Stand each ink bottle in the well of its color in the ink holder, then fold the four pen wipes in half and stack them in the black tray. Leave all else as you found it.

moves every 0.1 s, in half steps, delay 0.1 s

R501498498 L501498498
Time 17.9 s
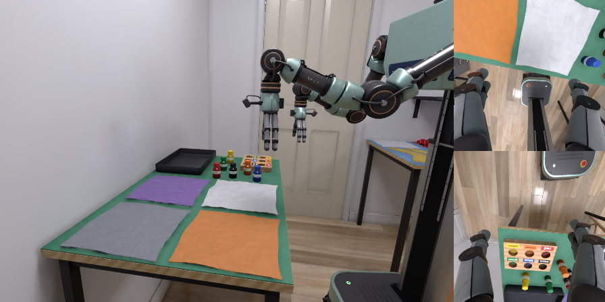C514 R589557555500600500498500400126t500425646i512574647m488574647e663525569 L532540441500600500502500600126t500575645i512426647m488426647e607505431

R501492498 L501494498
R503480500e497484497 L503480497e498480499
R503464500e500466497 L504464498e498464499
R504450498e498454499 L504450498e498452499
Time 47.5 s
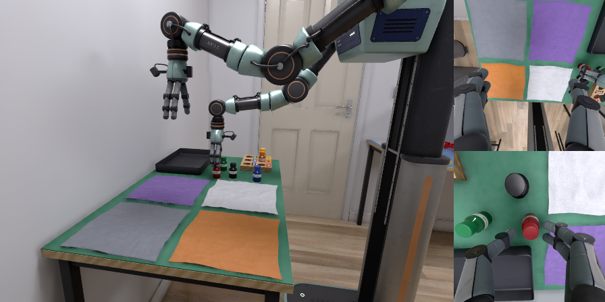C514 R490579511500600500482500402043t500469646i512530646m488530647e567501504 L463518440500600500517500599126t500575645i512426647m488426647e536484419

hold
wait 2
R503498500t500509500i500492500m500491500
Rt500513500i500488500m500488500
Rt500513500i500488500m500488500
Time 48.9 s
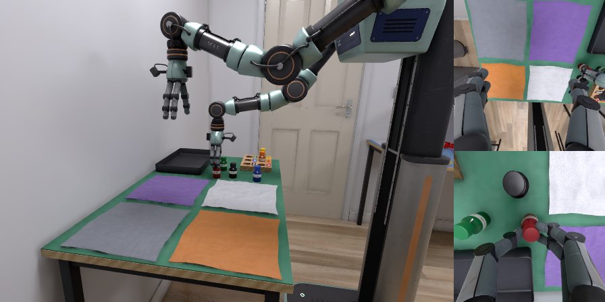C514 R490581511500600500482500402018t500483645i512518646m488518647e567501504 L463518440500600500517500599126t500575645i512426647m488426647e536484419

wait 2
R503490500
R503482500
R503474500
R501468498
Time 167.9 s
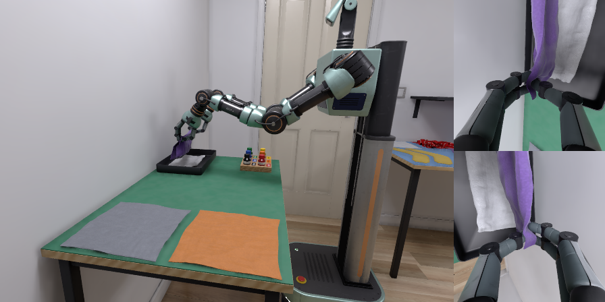C514 R453559585442581496419443514000t500494642i512506644m488507644e564531582 L444559538446581523581557486000t500511642i512498645m488497644e550530500

R469516505503500515500 L468518504503500515500
R471518506503500515500 L469518505503500515500
R471520506503500515500 L471522506503500515500
R472524505503500515500 L472524505503500515500
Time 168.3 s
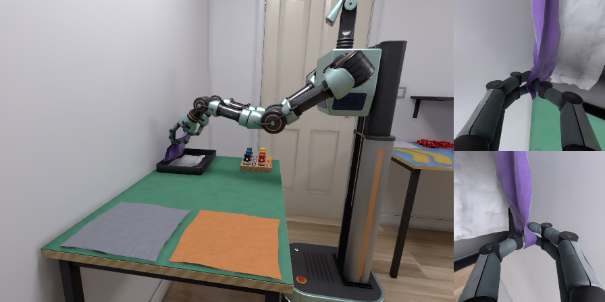C514 R446562586434575498425435513000t500494642i512506644m488507644e564531583 L438562539439575525575565487000t500511642i512498645m488497644e549530499

R476522503502500513500 L475524502502502513500
R480520501502500510500 L480520501502502510500m500513494
R486514501502500507500 L486514501502500507500
R493508502500500506500 L493510502t500482491
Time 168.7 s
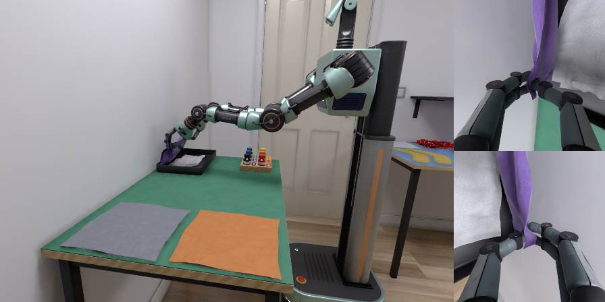C514 R440568587428569499431428512000t500494642i512506644m488507644e563529584 L432567540432569526568572488000t500510642i512498645m488497644e547528498

R499504502 L497502500500500503500
hold
L504498498
L504498498
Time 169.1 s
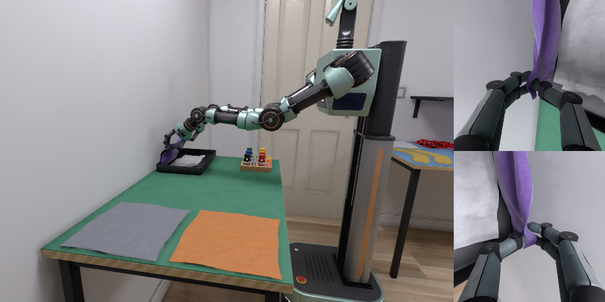C514 R439569587426568499433427512000t500494642i512506644m488507644e562529585 L430569540431568526567573488000t500510643i512498645m488497644e546527498

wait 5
R504500498 L504500498
R507504498 L507502498
R510508498500500497500 L510508498500500497500
R513510498500500494500 L513510498500500494500
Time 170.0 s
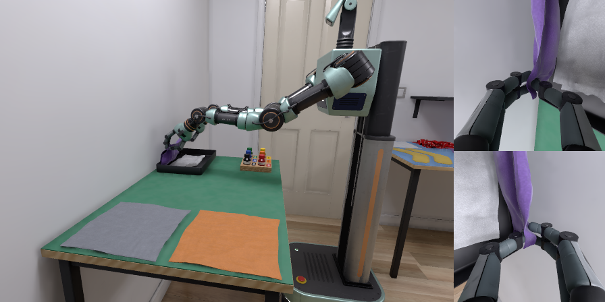C514 R439569587426568499433427512000t500494642i512506644m488507644e562529585 L431569540431568526567573488000t500510643i512498646m488497644e547528498

R513512498500500494500 L515514497498500493500
R517514496498500493500 L518516494498500493500
R518514497498500493500 L520516496498500493500
R521514497499500492500 L520516496499500492500
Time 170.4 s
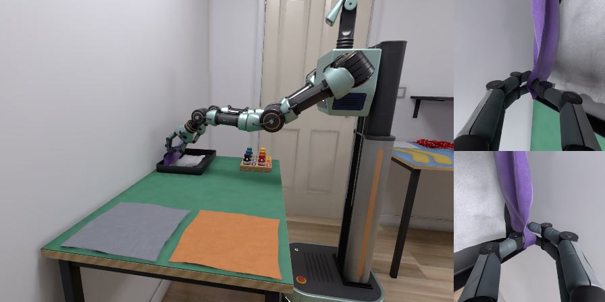C514 R442573587429571498430430512000t500494642i512506644m488507644e563530584 L433572539434571526570570487000t500510643i512498646m488497644e547528498

R521514497499500492500i500487494 L520514496499500492500
R520514496498502490500 L520512496499500492500
R520514496498502490500 L521512494498500490500
R521512497498500490500 L521514494498500490500
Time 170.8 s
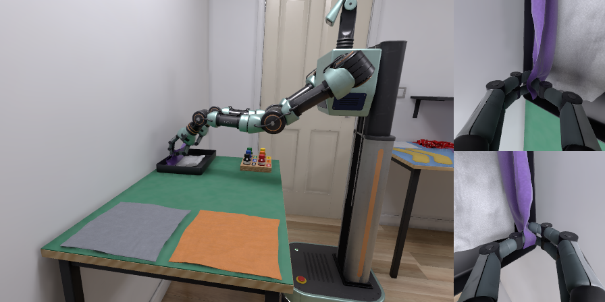C514 R445576586433574498426434513000t500494642i512506644m488507644e564531584 L436576539438574525574566487000t500510643i512498646m488497644e548530498

R521512497498500490500 L521514494498500490500
R521512497498500490500 L522514496498500490500
R521512497498500490500 L520512496498500490500
R521512497498500490500 L520512496498500490500
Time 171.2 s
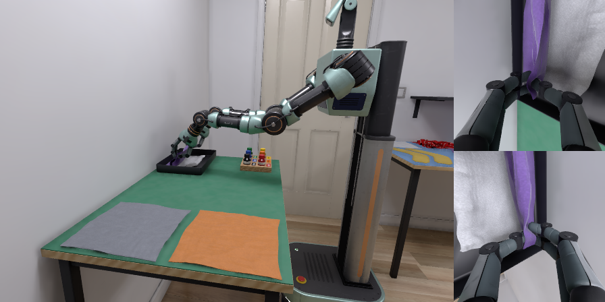C514 R449579585440580497421440515000t500494642i512506644m488507644e565532584 L441580538444579524579560486000t500510643i512498646m488497644e549531498

R521512497498500490500 L520510496498500490500
R521512497498500490500 L522512496498500490500
R521510497498500490500 L522510496498500490500
R521510497501500490500 L522510496498500490500
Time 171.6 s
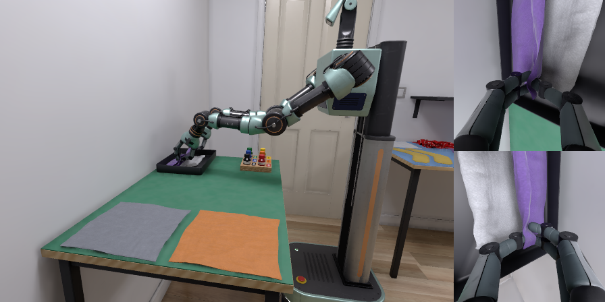C514 R453583585445584496417446516000t500494642i512506644m488507644e565533584 L445583537450584523583554485000t500510643i512498646m488497644e550531498

R522510496499500492500 L521508494498500490500
R522510496498500490500 L521510494499500492500
R521508497498500490500 L521508494499500492500
R517504499 L520506496498500493500
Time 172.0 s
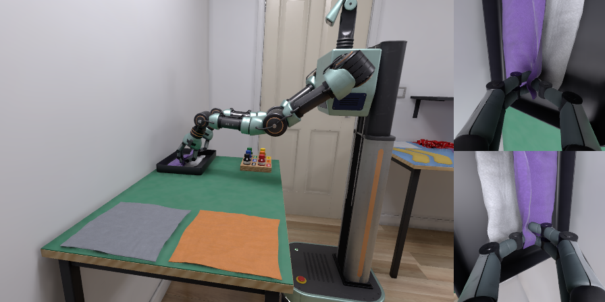C514 R457585584451587495414452516000t500494642i512506644m488507644e566534583 L449585536456587522586548485000t500510643i512498646m488497644e550532498

R514502499500500497500 L514502496500500494500
R511502499500500497500t500517491 L510502498
hold
hold
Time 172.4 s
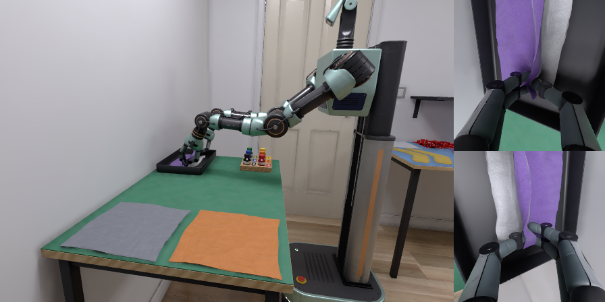C514 R460587584454589495412456516000t500494642i512506644m488507644e567534583 L451587536459589522588544484000t500510643i512498646m488497644e551533497

Rm500485493
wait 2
R506496500500500497500 L505496497500500497500
R508496499500500494500 L508496497498500493500
R513496498497500492500 L511496496497500492500
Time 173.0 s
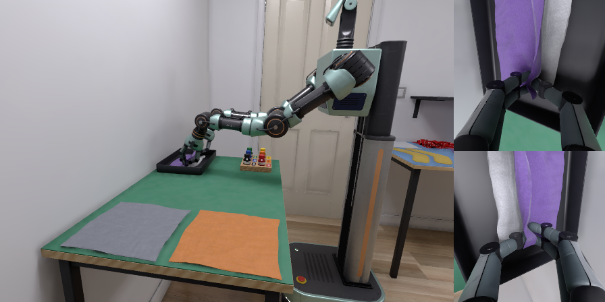C514 R460587584455589495411456516000t500494642i512507644m488507645e567534583 L452587535460589522589544484000t500510643i512498646m488497644e551533497

R514498496498498490500 L513496498498500490500
R514496499498498490500 L517498499498500490500
R514496496496500489500 L515496497498500490500
R513496498498500490500 L515496497498502490500
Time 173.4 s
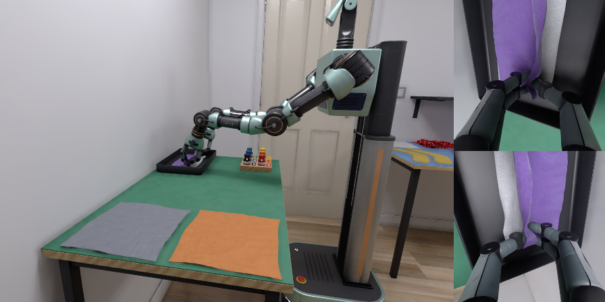C514 R463587583461592493409462516000t500494642i512507644m488507645e565533584 L454587535466592520591537484000t500510643i512498646m488497644e550531498

R510496498498500493500 L510496498498502493500i500518491
R507496498 L507498498
hold
Li500518490m500513493
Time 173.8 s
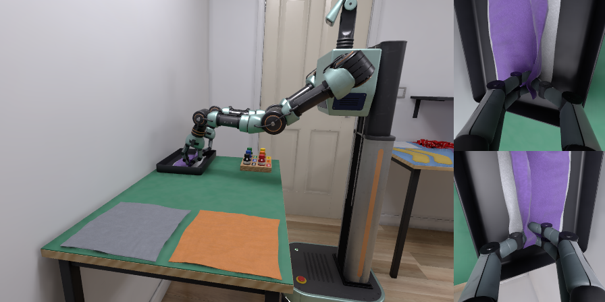C514 R464587583466594492407468517000t500494642i512507644m488507645e564531584 L456587535471594519593533483000t500511643i512498646m488497644e549530498

R503498500
L501496498
R500494500502500501500 L500494500
R496490502502500504500 L497490500502500504500
R493484502502500507500 L493486502502500507500
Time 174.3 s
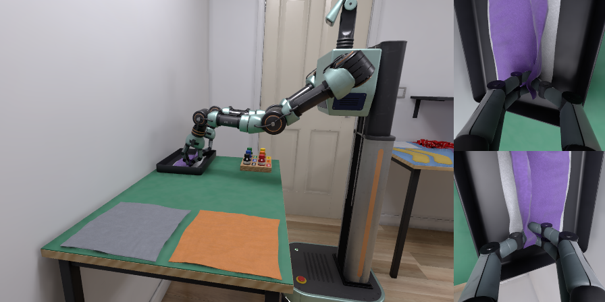C514 R464587583466594492407467517000t500494642i512507644m488507645e564532584 L456586535471594519593533483000t500511643i512498646m488497644e549530498

R490482502501500508500 L490482502502500510500
R486476501501500511500 L485474503502500513500
R482472503502500513500 L483472504502500513500
R482470503503500515500 L480468504504500514500
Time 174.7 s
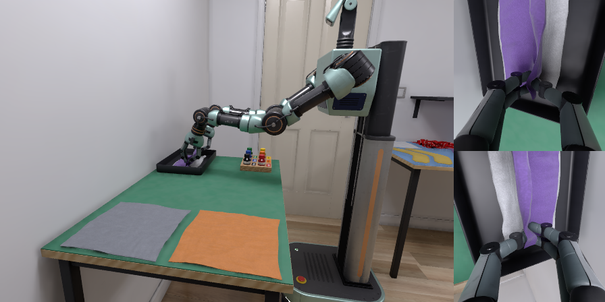C514 R461583583460592493409462516000t500494642i512507644m488507645e565532584 L453583535465591520591539483000t500511643i512498646m488497644e549531498

R480468504503500515500 L480468504504500514500
R482468503504500514500 L480468504504498514500
R482464503504500514500 L480466504501500514500
R482466503504500514500 L482464503503500515500
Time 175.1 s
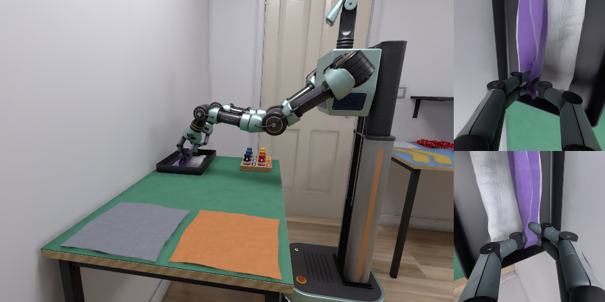C514 R457577584451587494413453516000t500494642i512507644m488507645e565532583 L448577536456587522587547484000t500511643i512498646m488497644e550531498

R480466504503500515500 L482464503504500514500
R480466504501500514500 L482468503502500513500
R480466504502500513500 L478466504501500514500
R478468504504500514500 L478466504503500515500
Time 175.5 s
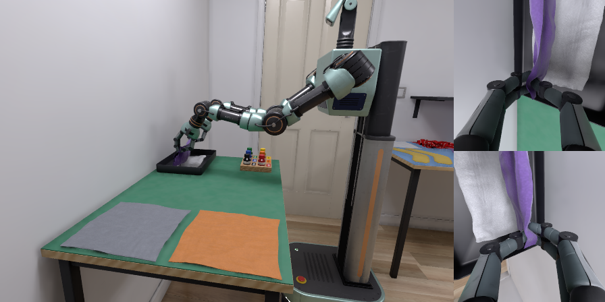C514 R452570585443582496419444515000t500494642i512507644m488507645e565532583 L444570537448582524582556485000t500511643i512498646m488497644e550531499

R476468503503500515500 L476468503504500514500
R476474503503500515500 L476474503504500514500
R475482505504500514500 L475482505504500514500
R472490508504500514500 L472490505503500515500
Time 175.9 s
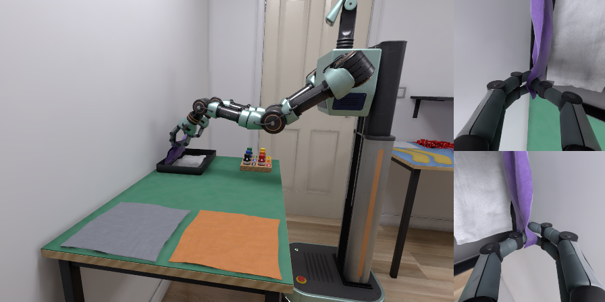C514 R447564586435576497425436514000t500494642i512507644m488507645e564531583 L438564538440576525576564486000t500511643i512498646m488497644e548529499

R471494506503500515500 L470496504503500515500
R474498506502500513500 L473498503502500513500
R479498503502500510500 L479498503502500510500
R485498503501500508500 L485496503502498507500
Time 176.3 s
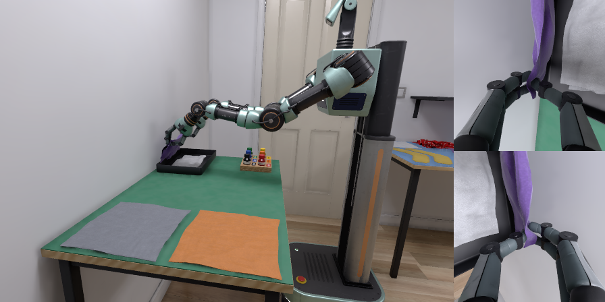C514 R440564587428569499431429512000t500494642i512507644m488507645e562528584 L431564539433569526569571488000t500511643i512498646m488497644e546527498

R490498502 L492498501500498506500
R496498502500500503500 L497496500
R502496501
hold
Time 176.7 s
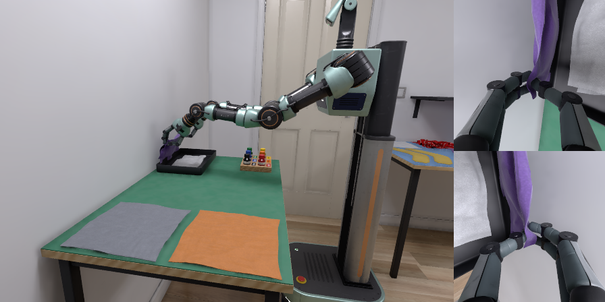C514 R437564587425567499434426512000t500494642i512507644m488507645e561526585 L428563540430567526566574489000t500511643i512498646m488497644e545525498

L503498500
hold
hold
hold
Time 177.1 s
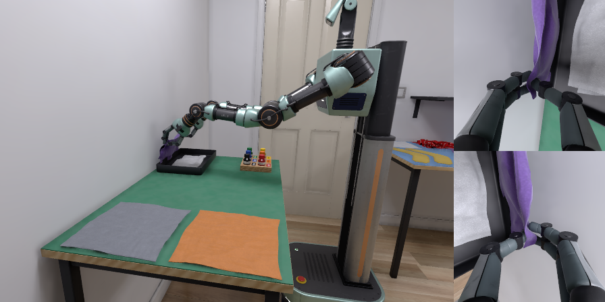C514 R437564587425567499434426512000t500494642i512507644m488507645e561526585 L428563540430567526566574489000t500511643i512498646m488497644e545525498

hold
R503502500 L504502498
R503508500 L504508498
R503516500 L504516498
R504520498 L504520498501502498500
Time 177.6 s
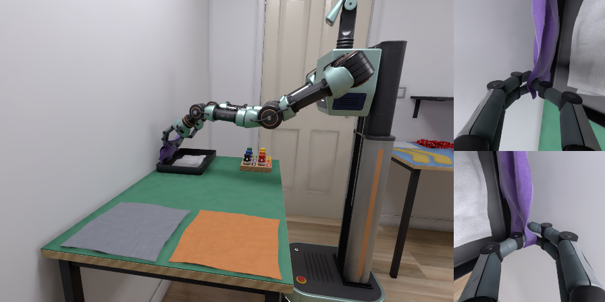C514 R437565587425567499434426512000t500494642i512507644m488507645e561526585 L428565540430567526566574489000t500511643i512498646m488497644e545525498

R504522498500500497500 L504522498500502497500
R506520500498500496500 L504520498500500497500
R506514500500500494500 L507516498500500494500
R510510498498500493500 L510512498498500493500
